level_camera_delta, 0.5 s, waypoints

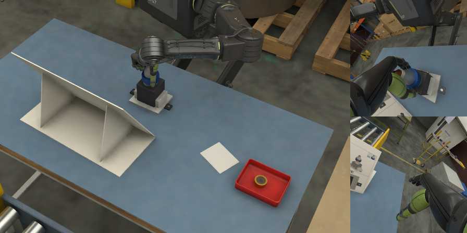R -490 877 1355, 0 100 0, -70 0 -71, 96, tips 15 -12 123, 21 106 124, 4 106 125, -13 107 122, -28 104 102. L -60 1092 1197, 0 100 -1, 28 -1 -96, 64, tips 15 -7 124, 24 -86 125, 7 -86 125, -10 -41 64, -22 -39 59. Base. Camera 2069, 2 73 68, 100 -2 0

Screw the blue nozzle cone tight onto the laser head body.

R500500500500500500500 L502500497501379501501t500500500i500499500m500499500r500501502l500500500 B500500500
